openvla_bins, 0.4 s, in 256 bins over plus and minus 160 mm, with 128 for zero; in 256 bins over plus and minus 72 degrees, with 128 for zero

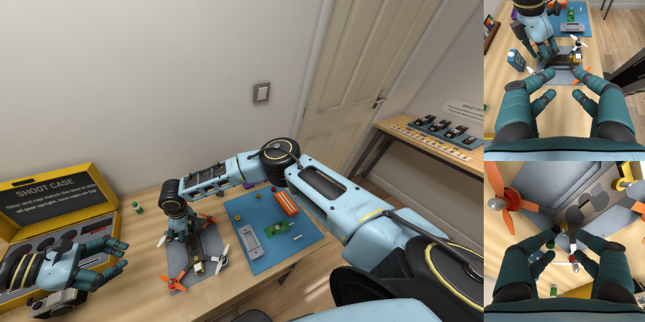R -210 255 595, -9 73 68, -27 64 -72, 29, tips 19 -23 131, 19 22 131, -19 23 131, -19 -23 131. L -318 255 418, 72 25 65, 41 61 -68, 26, tips 19 21 131, 19 -21 131, -19 -21 131, -19 21 131. Base. Camera 1461, 0 -75 -67

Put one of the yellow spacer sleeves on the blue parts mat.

128 136 135 128 128 128 40 128 131 127 128 124 127 128 124 127 128 132 127 128 128 128 128 128 128 58 128 128 128 128 128 128 128 128 128 128 128 128 128 128 128
